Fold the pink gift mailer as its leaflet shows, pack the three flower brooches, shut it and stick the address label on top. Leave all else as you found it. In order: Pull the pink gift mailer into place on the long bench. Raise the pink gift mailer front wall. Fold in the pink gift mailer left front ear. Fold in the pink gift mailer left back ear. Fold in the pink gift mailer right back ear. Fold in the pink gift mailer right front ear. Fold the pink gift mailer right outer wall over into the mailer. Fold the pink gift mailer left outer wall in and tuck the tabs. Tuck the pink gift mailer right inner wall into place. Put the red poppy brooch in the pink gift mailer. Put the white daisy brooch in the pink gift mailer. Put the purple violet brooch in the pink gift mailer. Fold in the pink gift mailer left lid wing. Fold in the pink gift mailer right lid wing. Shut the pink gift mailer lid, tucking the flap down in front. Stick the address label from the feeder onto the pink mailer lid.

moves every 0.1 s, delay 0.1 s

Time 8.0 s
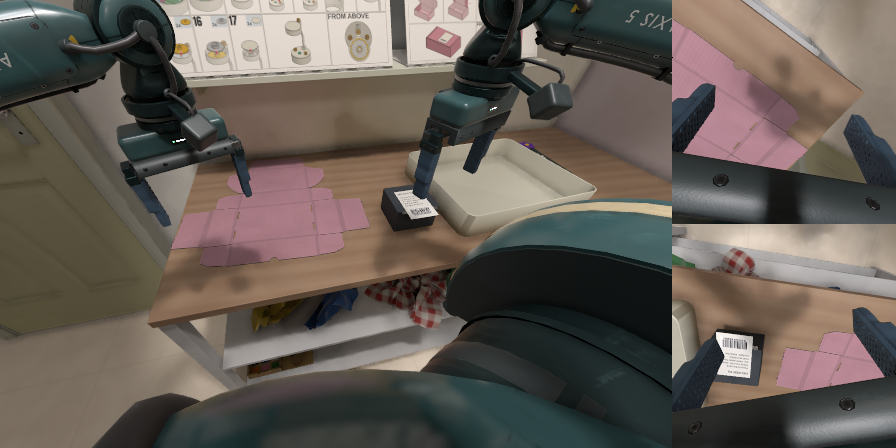C544 R544560330500600500418500443110e611519299 L452565323500600500417500444110e410520262 E466544

hold
R500503500 L500503500
R500510500e500509500 L500510500e500509500
R500516500e500517500 L500517500e500517500
R500518500e500520500 L500518500e501520500
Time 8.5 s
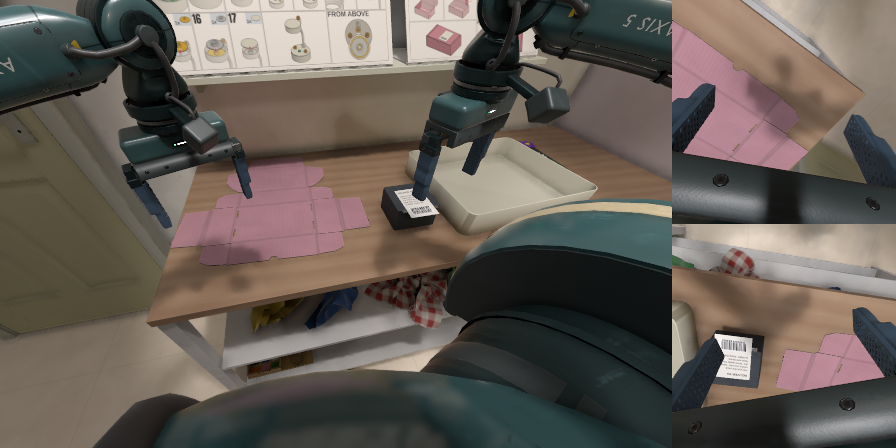C544 R544560330500600500418500443110e611518299 L452566323500600500417500444110e409519262 E466544

R500513500e500514500 L500512500e501514500
L500505500
hold
hold
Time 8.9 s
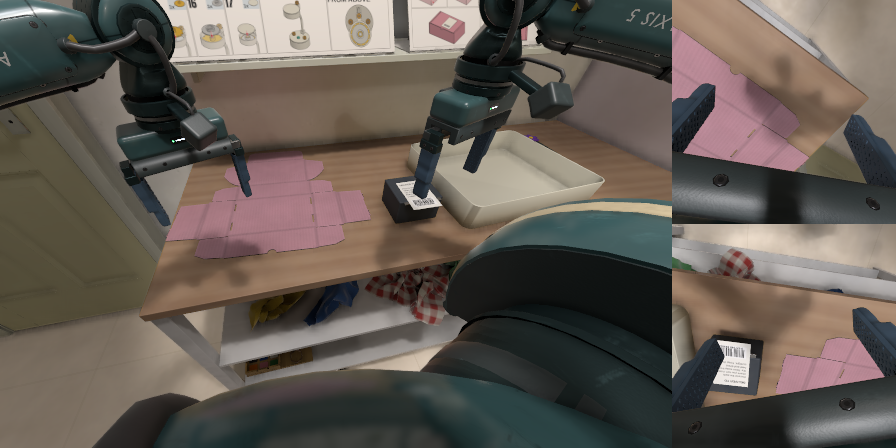C544 R544560330500600500418500443110e611519299 L452565323500600500417500444110e410520262 E466544

R500501500
hold
L498501497
L490503488
L481504478
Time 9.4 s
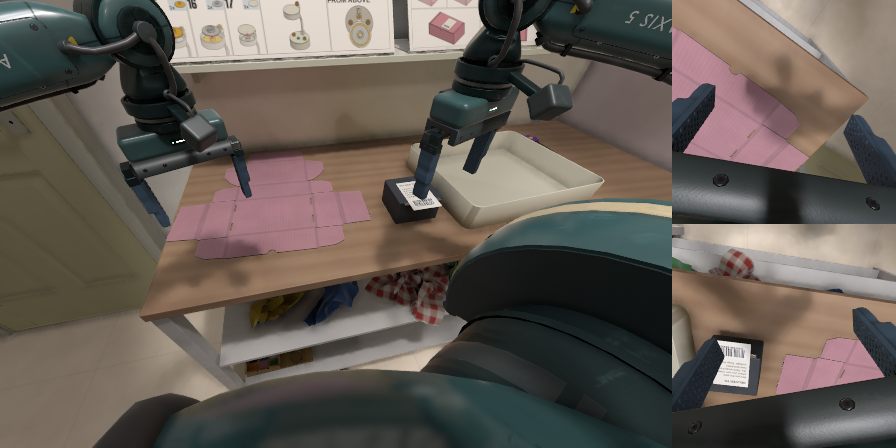C544 R544560330500600500418500443110e611519298 L452566322500600500417500444110e409520261 E466544

L472506468
L467507461
L465508459
L465508459
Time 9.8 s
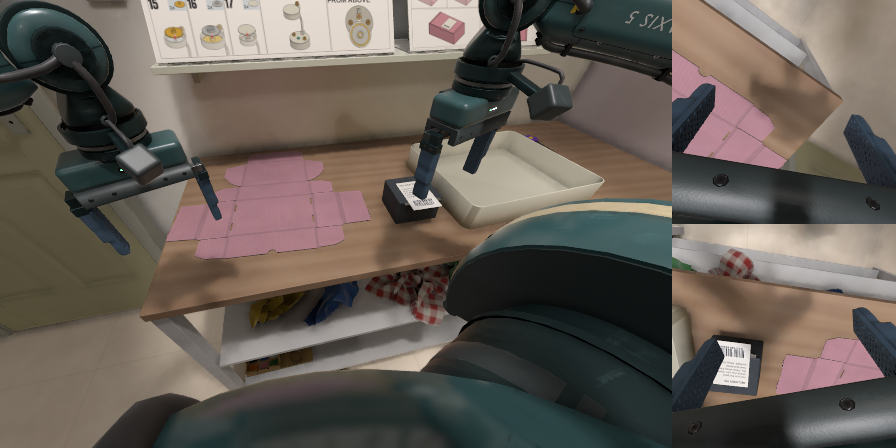C544 R544560330500600500418499443110e611519298 L441568309500600500417500444110e395522250 E466544

L465508459
L465508459e474505453
L465508459
L465507459
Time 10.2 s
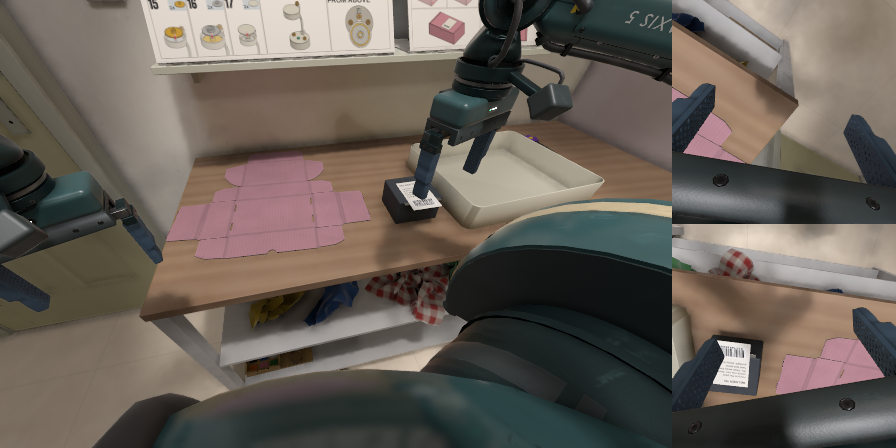C544 R544560330500600500418499443110e611519299 L425572291500600500417500444110e382525231 E466544

L465507459
L466508459
L466508460
L468507463
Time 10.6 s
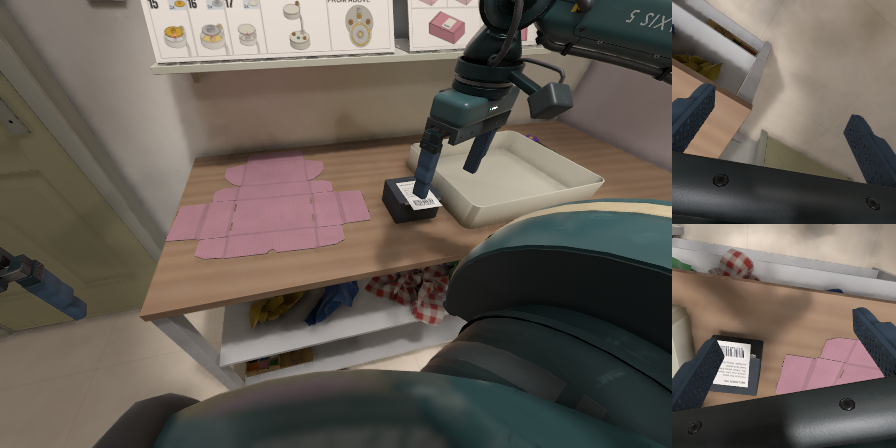C544 R544560330500600500418499443110e611519299 L410575273500600500417500444110e375530208 E466544

L474505470
L482504479
L491502489
L497501497
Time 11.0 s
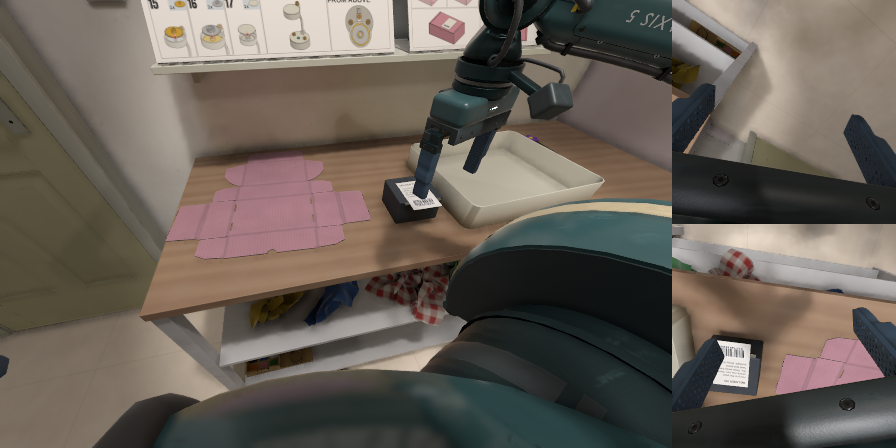C544 R544560330500600500418499443110e611519299 L399577260501600500417501444110e374534190 E466544

hold
hold
hold
B502503495
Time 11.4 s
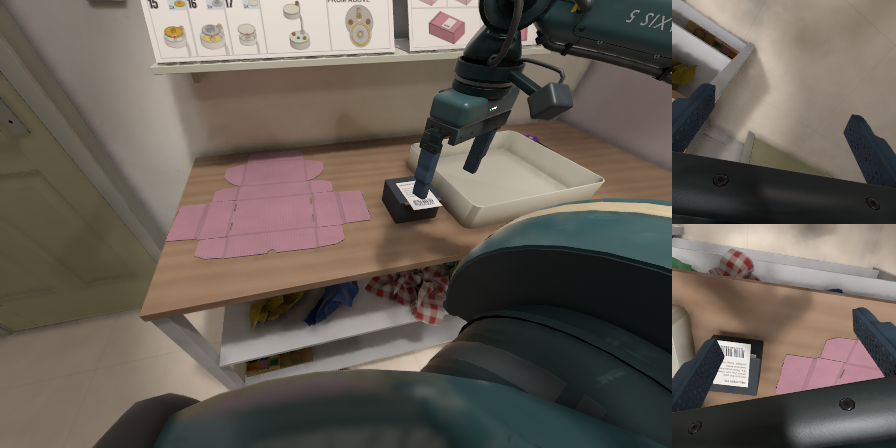C544 R544560330500600500418500443110e611519299 L398578259500600500417500444110e374535189 E466544

B505508488
B508513479
B512518472
B515523464
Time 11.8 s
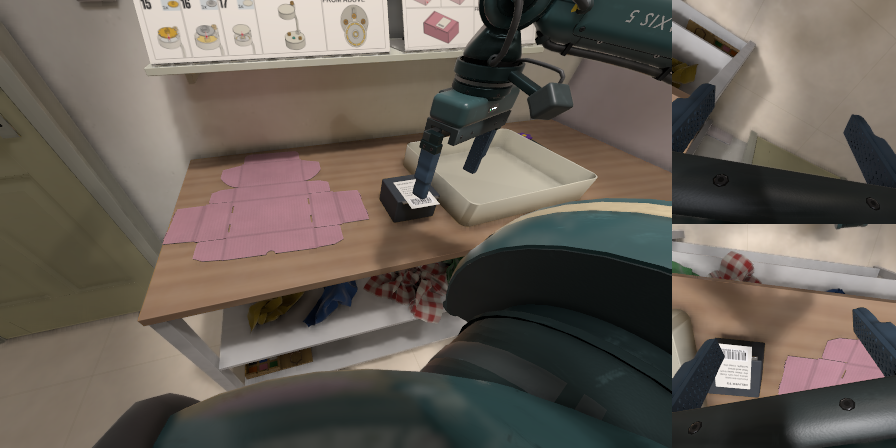C544 R544560330500600500418500443110e611519299 L398578259500600500417500444110e374535189 E466544

B517527458
B519529453
B521531450
B523533446
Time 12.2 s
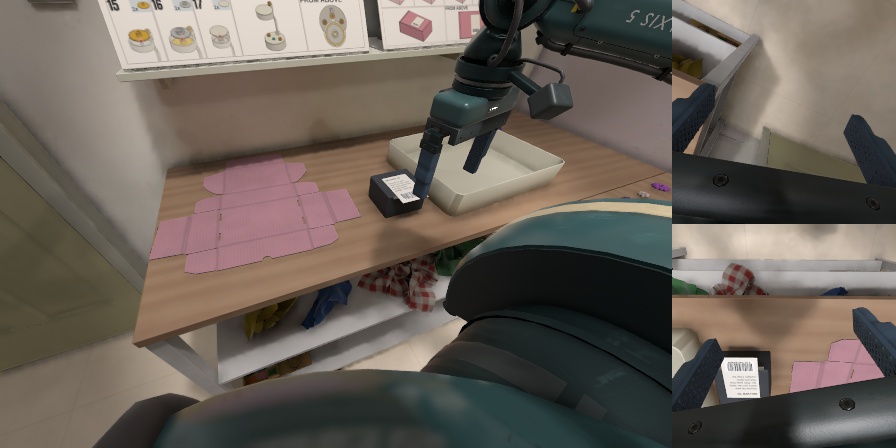C544 R544560330500600500418500443110e611519299 L398578259500600500417500444110e374535190 E466544

B524535444
B524535443
B524535444
B523534446
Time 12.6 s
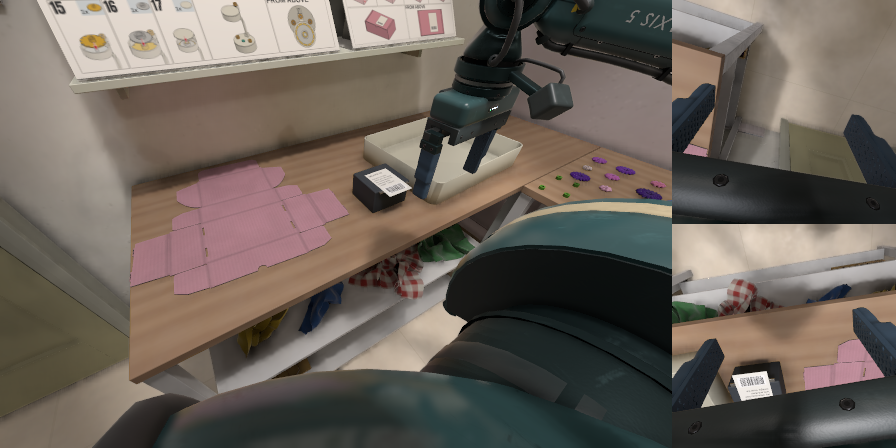C544 R544560330500600500418500443110e611519299 L398578259500600500417500444110e374535190 E466544

B521532449
B519529453
B517526458
B515522464
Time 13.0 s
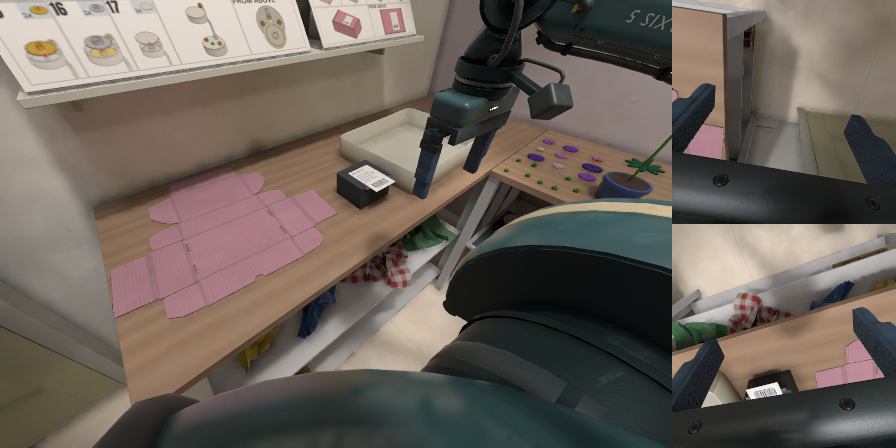C544 R544560330500600500418500443110e611519299 L398578259500600500417500444110e375535190 E466544

B512518471
B509513479
B505508487
hold
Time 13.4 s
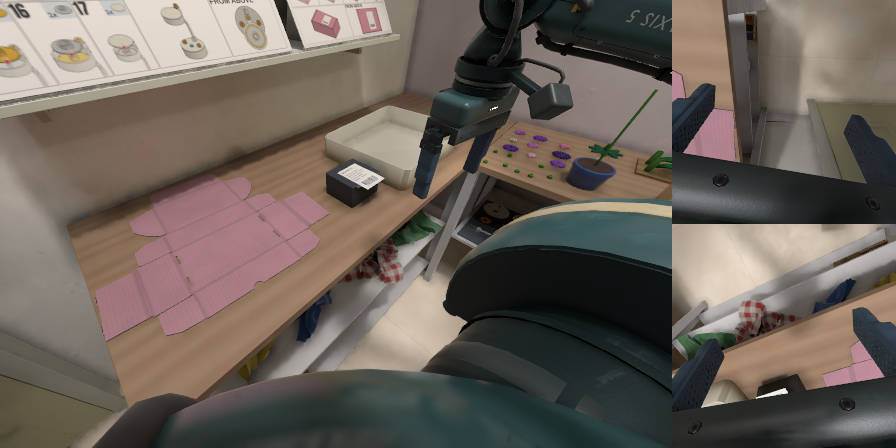C544 R544560330500600500418500443110e611519299 L398578259500600500417500444110e375535190 E466544

hold
hold
hold
hold
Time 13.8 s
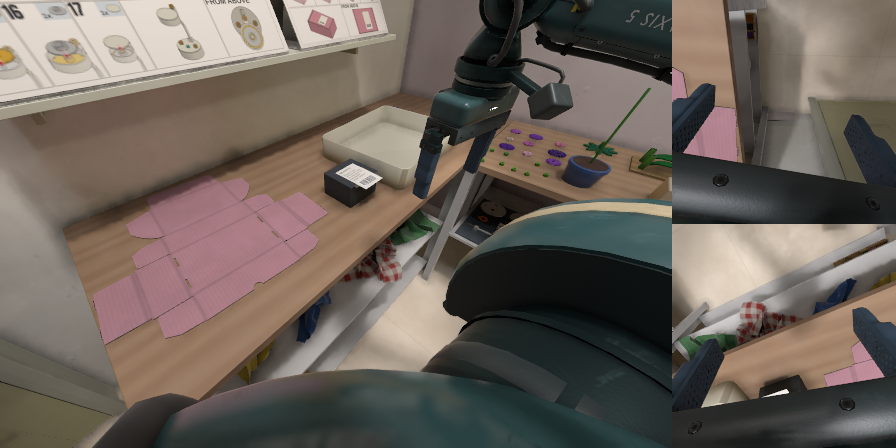C544 R544560330500600500418500443110e611519299 L398578259500600500417500444110e374535189 E466544

E509500
E532499
E565498
E593498
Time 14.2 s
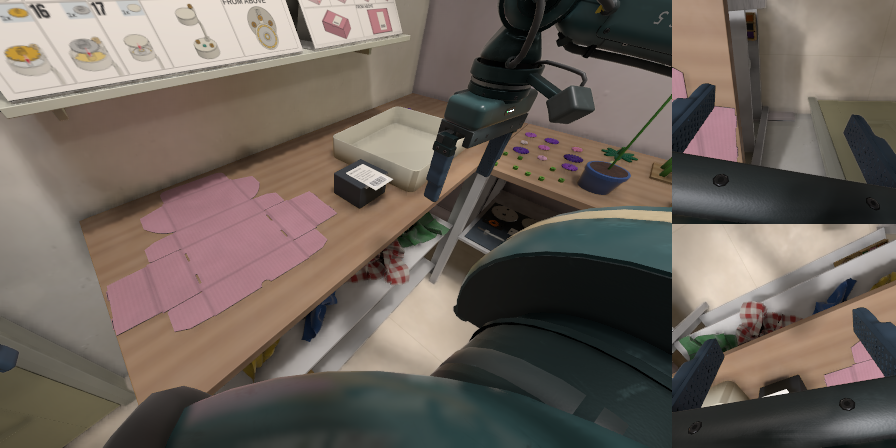C543 R551560326500600500414500450110e616519290 L401578267500600500414500450110e372535199 E470544

E607497
E600498
E573498
hold
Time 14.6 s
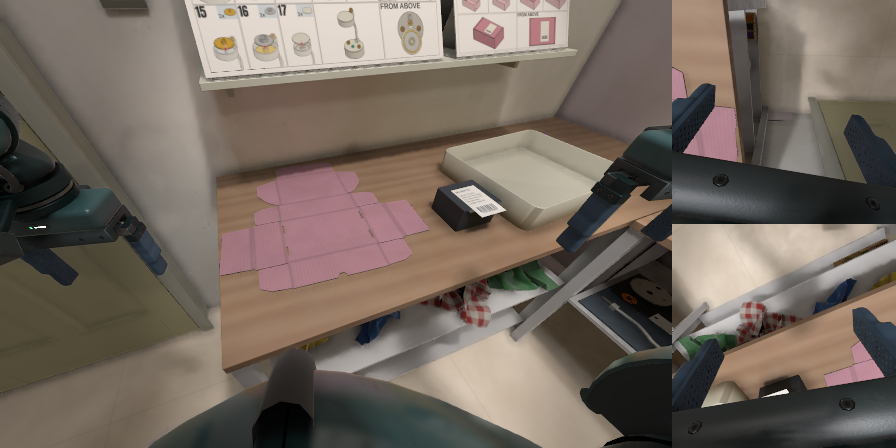C543 R588560296500600500400500490110e632519237 L426578305500600500400500490110e372535255 E494543

hold
hold
hold
hold
hold
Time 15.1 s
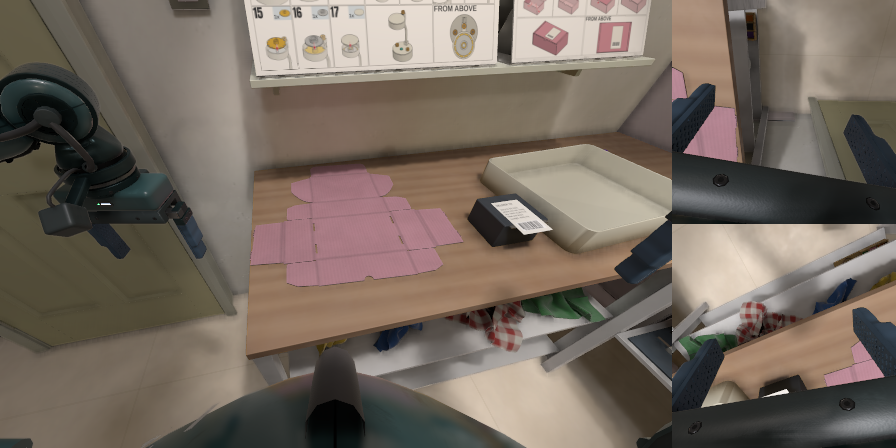C543 R594560288500600500400500500110e632519224 L434578312500600500400500500110e375535267 E500543

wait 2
R500501502500501501500
R500503504501502503500
R501505507501503505500e504512503
R501507510501504507500e505517506
R499510513501505509500e506522507
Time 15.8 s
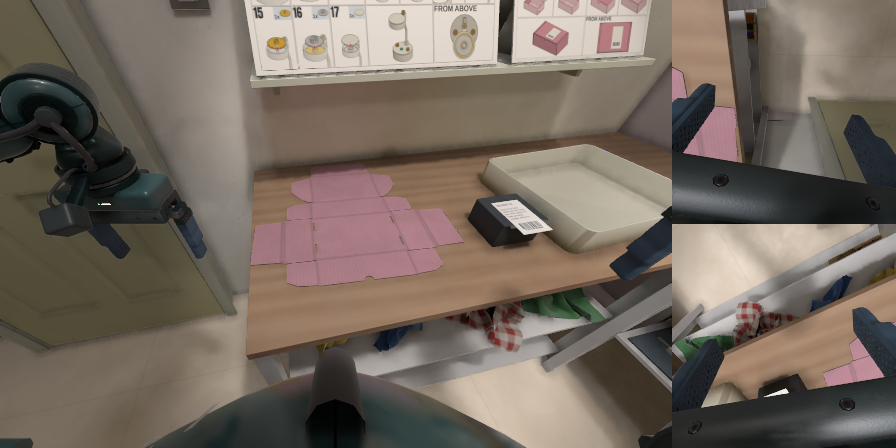C543 R594561289495600501400495502110e633522225 L434578312500600500400500500110e375535267 E500543

R498512516500505511500e506524510
R496513520500505512500e505525515
R494516523500506512500e505528517
R490518526499506512500e503530523
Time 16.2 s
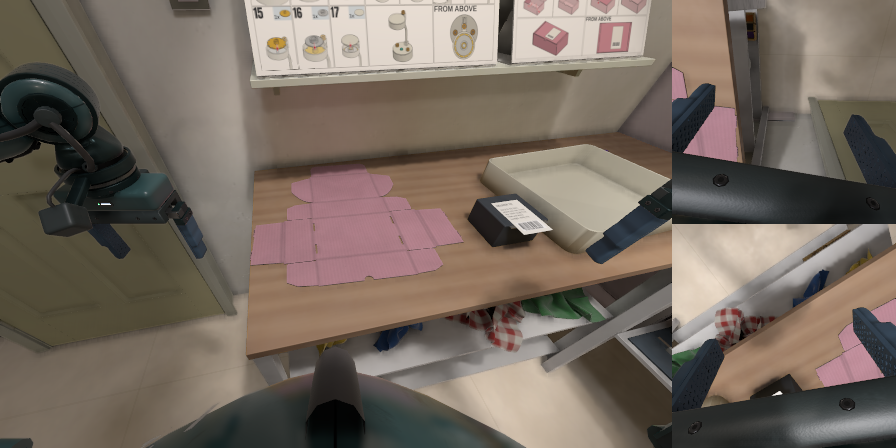C543 R593566296480598502403479510110e635532230 L434578312500600500400500500110e375535267 E500543

R486519529498504512500e501528528
R482521531497503511500e498526532 Le500499499
R478521533496503509500e495523537
R473520534496501507500e492517541
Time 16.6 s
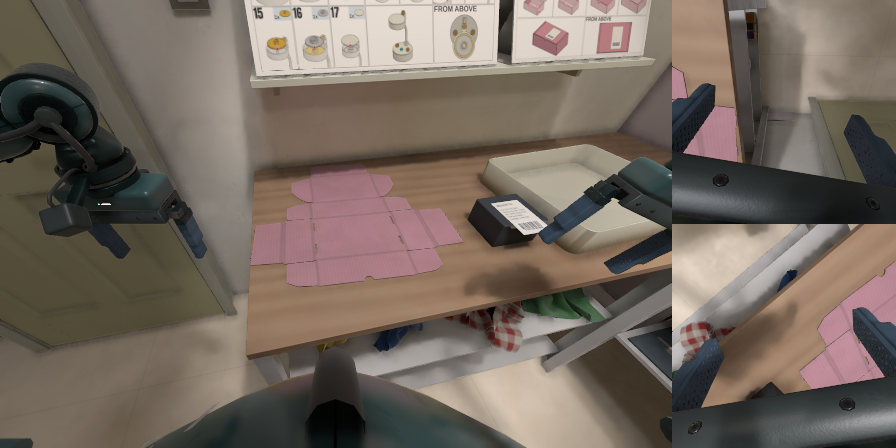C543 R587575309462593501409463517110e636545241 L434578312500600500400500500110e375535267 E500543

R469520534496500504500e488513544
R467519534496500501500e485508545
R467518532496499499500e482500545
R468516530497499496500e480494543
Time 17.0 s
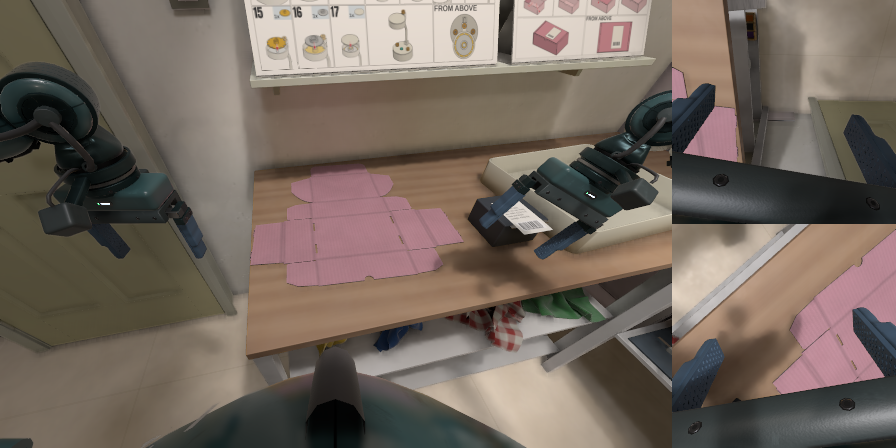C543 R574583324456590495412458521110e631551261 L434578312500600500400500500110e375535267 E500543

R470513528498499493500e477490542
R473511527499499491500e475485540
R477508526500499489500e475481535
R483506525502500488500e475479530 Le500500500
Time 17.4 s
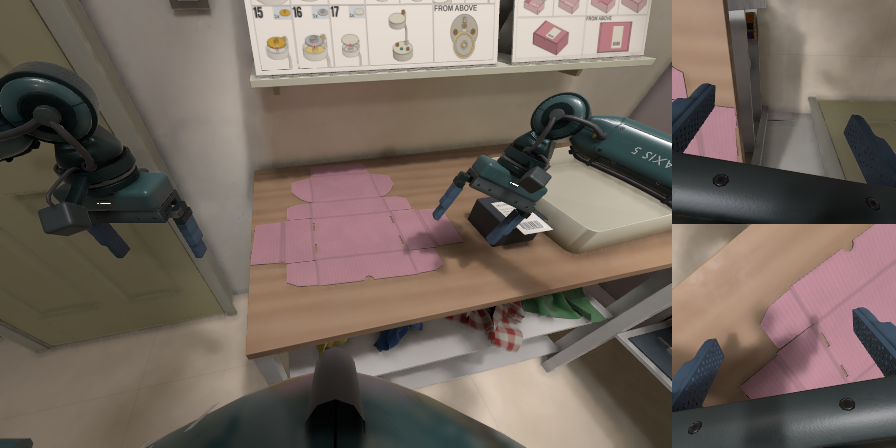C543 R561589336465593490408468520110e621546279 L434578312500600500400500500110e375535267 E500543

R488503523503500487500e475478526
R492501521503500487500e478478519
R495498519504501488500e479478516
R498496517504501490500e482480512
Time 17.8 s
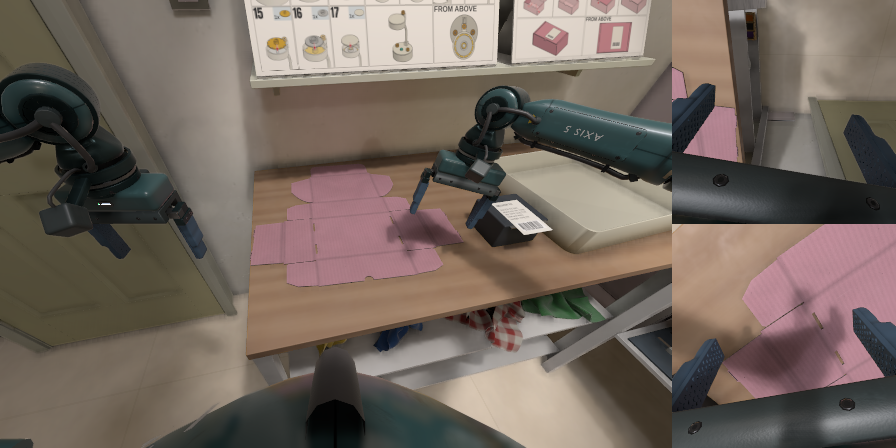C543 R555591347484598493403485519110e610537291 L434578312500600500400500500110e375535267 E500543

R500495515504501491500e485483509
R501496512504501493500e489488506
R501497508503501495500e492491504
R501498505
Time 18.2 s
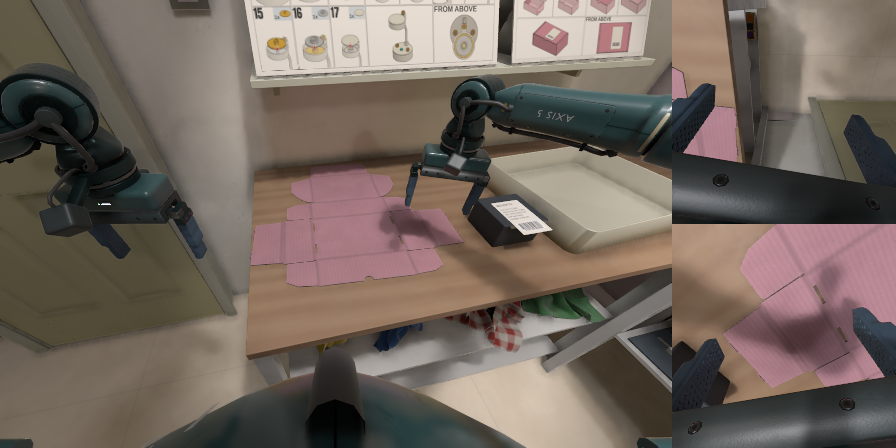C543 R555589353497600499402498521110e603530295 L434578312500600500400500500110e375535267 E500543

R500499502500500499500
hold
hold
hold
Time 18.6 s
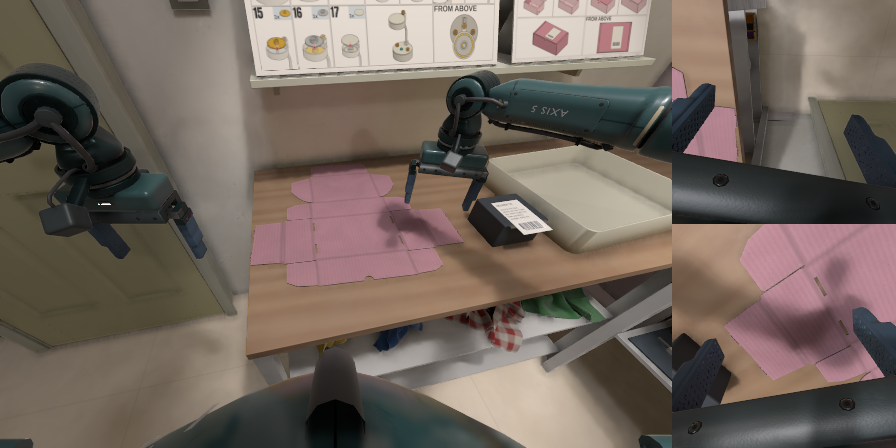C543 R555588355500600500402500521110e602529296 L434578312500600500400500500110e375535267 E500543

R501500500500500500460 L508506508500500500490
R501500500500500500460 L517512518500500500472
R500501500500500500460 L525518527
R500500500500500500460 L530522532500500500467
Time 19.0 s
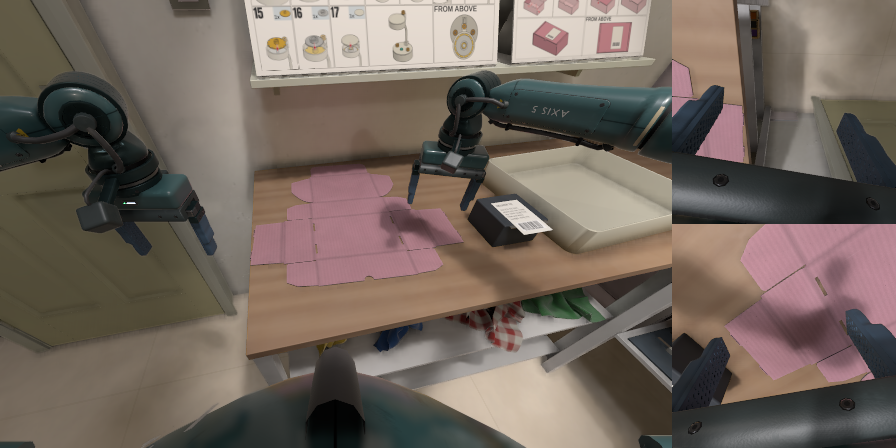C543 R555589355500600500402500521095e602529296 L439582317500600499400500500092e377535272 E500543

R500500500500500500460 L533525535
R500500500500500500460 L534525536501500500467
R500500500500500500460 L534525536e533506533
R500502501500500500460 L534525537501500500466e536505531
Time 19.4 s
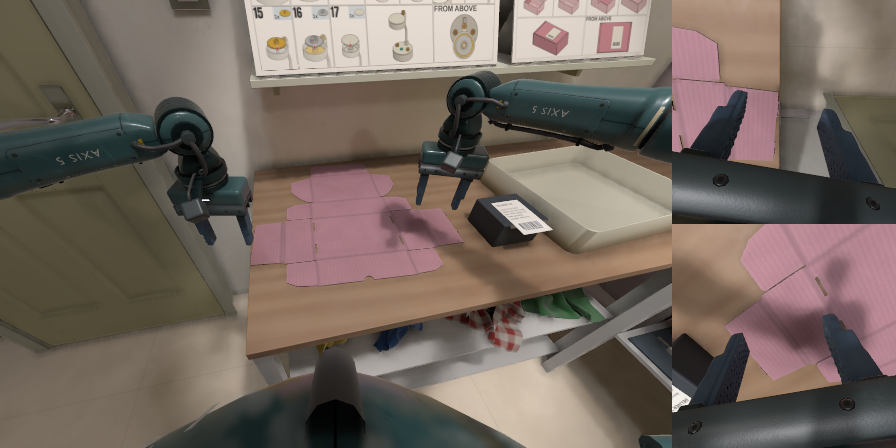C543 R555589354500600500402500521059e602529296 L453592332500600499400500500056e390538288 E500543

R498512508500500500460 L534525537e537509528
R497524516500500500460 L534525536501500500467
R495536524500500500464 L534524537
R494544528 L532525535501500499475
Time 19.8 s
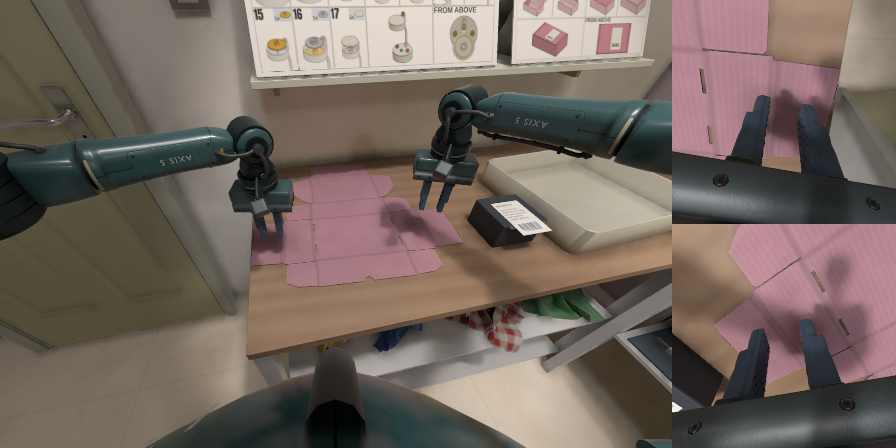C543 R554596359500600500402500521023e599531298 L468604348499600500400499500020e407542301 E500543

R495543524 L525525528
R497537517 L517525520
R498529510 L509522511
R499524504 L504521504
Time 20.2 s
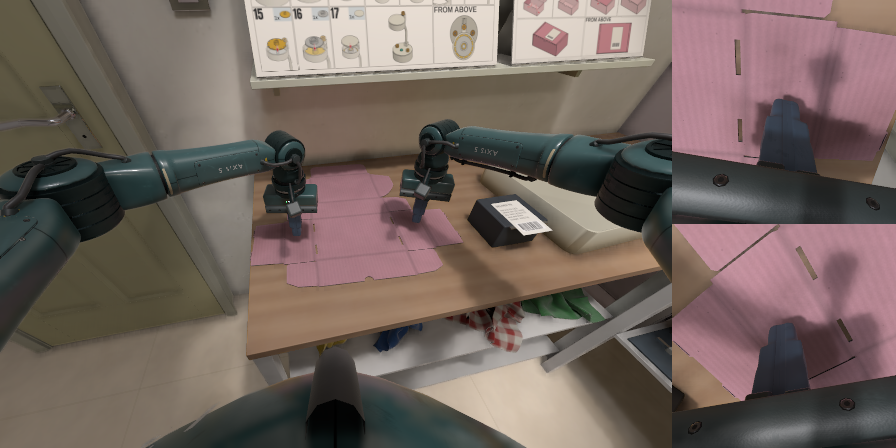C543 R553614368500600499402500521000e589542304 L477614359500600500400500500000e423548307 E500543

R500520501501500500500 L501519501500500500500
R500518500 L500517500
R500511500 L500509500
hold
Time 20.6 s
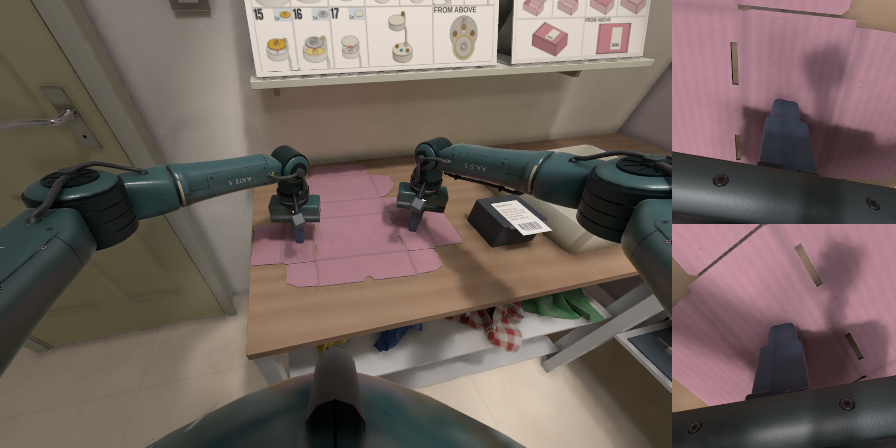C543 R552621369500600500402500521000e587547305 L478621359500600500400500500000e425553308 E500543

L500506500
hold
L499506499
R498506496500499500500 L498505497
R496506492 L496504494500499500500
R493507485499498500500 L492504490
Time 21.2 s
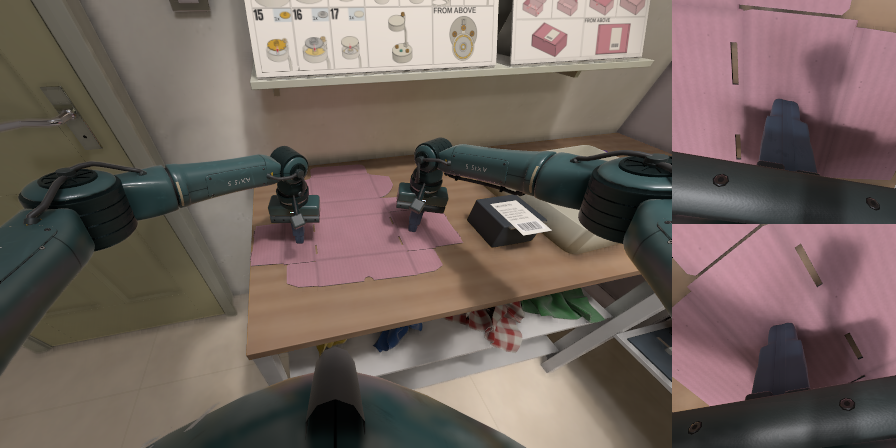C543 R552621369500600502402500520000e587547305 L478621359500600501400500500000e425553308 E500543

R491507480498497500500 L490504488499499500500
R489507475498497500500 L488505485499498501500
R487507470499496500500 L486505482499497501500
R486507466499495500500e512494495 L483505479499497500500
